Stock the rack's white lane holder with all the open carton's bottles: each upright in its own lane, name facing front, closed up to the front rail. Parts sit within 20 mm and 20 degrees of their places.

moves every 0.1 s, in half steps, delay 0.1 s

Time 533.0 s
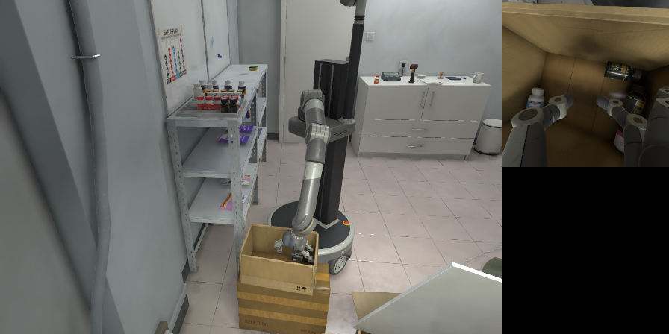C527 R538768538480591536597523496040t500467676i530623659m500530678r470624658e571627571

Re484498501
Re476496502
Re472496504
Re472498504
R502494496500498504500
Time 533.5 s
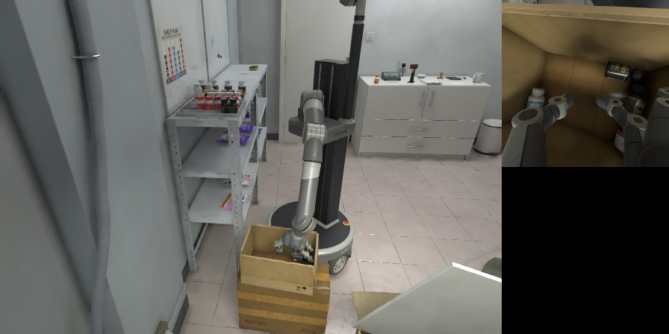C527 R538768538480591536597523496040t500467676i530623659m500530678r470624658e567626571

R505486492501496512500
R507496491503494516500
R507524493503494516500
R504542498501496512500r500502498
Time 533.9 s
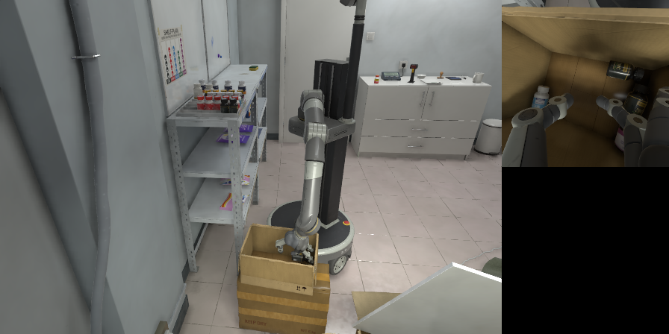C527 R539766537474590536596528498040t500467676i530623659m500530678r470623658e570627571

R502540500r500503498
R498530502
R490524505
R479516508r500501499
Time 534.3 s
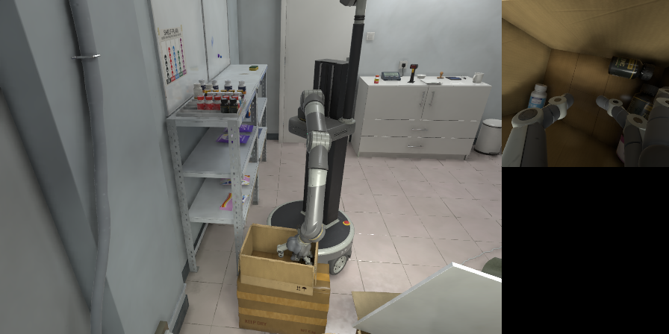C527 R539775536467587536594535500040t500467676i530623659m500530678r470625657e573637573

R465506513r500499501
R456502519r500499501
R454502520r500499501
R465494517502500504500
